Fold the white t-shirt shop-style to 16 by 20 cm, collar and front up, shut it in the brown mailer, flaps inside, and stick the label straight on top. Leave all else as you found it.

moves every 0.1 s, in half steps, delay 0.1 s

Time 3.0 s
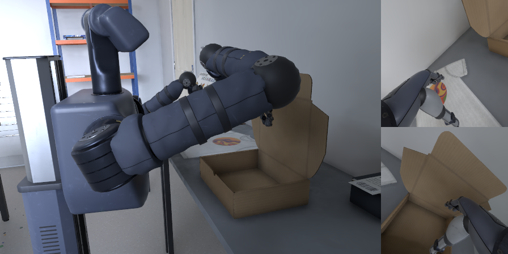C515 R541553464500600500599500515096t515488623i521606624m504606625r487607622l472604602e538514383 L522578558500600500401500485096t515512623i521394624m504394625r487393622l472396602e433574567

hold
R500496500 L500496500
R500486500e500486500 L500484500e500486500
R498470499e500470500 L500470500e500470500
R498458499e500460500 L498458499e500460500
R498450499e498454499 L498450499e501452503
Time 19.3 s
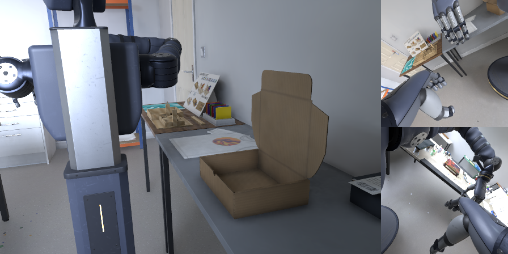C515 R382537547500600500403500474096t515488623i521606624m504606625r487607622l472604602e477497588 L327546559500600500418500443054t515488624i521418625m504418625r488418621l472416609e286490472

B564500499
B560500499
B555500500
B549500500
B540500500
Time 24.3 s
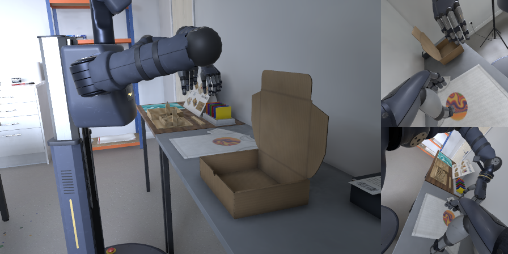C515 R494537537500600500501500600096t515488623i521606624m504606625r487607622l472604602e507497434 L520546587500600500467500595054t515488624i521418625m504418625r488418621l472416609e447490649

L497500501 B500500481
B500500487
R499500502 L499500502 B500500493
hold
hold
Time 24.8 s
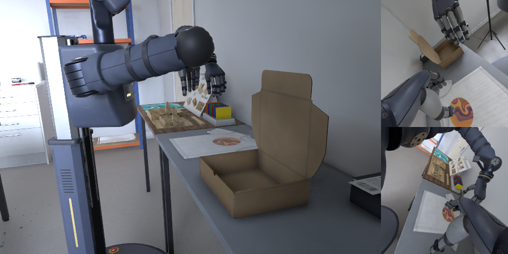C515 R494537534500600500506500600096t515488623i521606624m504606625r487607622l472604602e503497430 L523546582500600500472500596054t515488624i521418625m504418625r488418621l472416609e453490648

hold
L501500503
L505500510498496499500
L511500524498492496500
L518502540499490494500e482520510
L522506552496486495500e479526510
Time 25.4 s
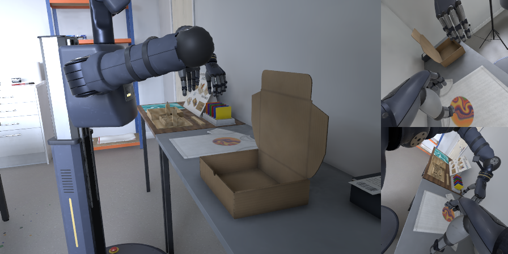C515 R494537534500600500506500600096t515488623i521606624m504606625r487607622l472604602e503497431 L524546586502600499468502595054t515488624i521418625m504418625r488418621l472416609e450494650

L525512561494484494500e478536512
L527518569494482494500e477550514
L528526572494480494500e480562513
L529538570492480495500e485564509
L530550564490482496500
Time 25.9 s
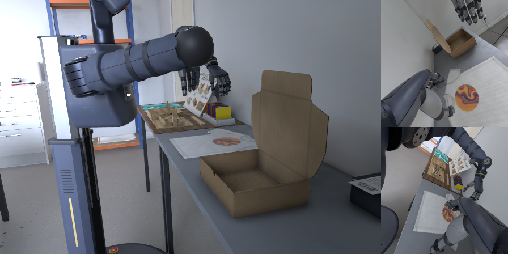C515 R494537534500600501506499600096t515488623i521606624m504606625r487607622l472604602e503497431 L532552604508599493453510587054t515488624i521418625m504418625r488418621l472416609e444508653

L531562553491486499500e510502499
L548538536491490492500
L623336526501496435500e528398482
L623254564513490416500
L563368625527482439500e476500504
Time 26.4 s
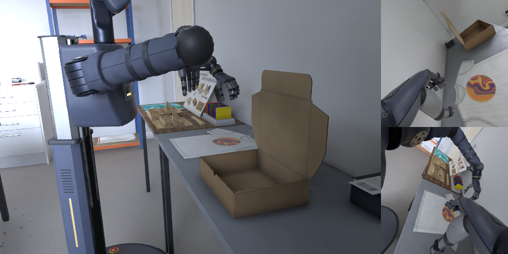C515 R495537534500600500506500600096t515488623i521606624m504606625r487607622l472604602e503497431 L555537617539592490451530582055t515488624i521418625m504418625r488418621l472416609e447497651

L527518659525478461500e473560513
R500500507 L530564583477462483500e487588513
L483964202460542633500
L491948146482574636500
L509918124496588625500
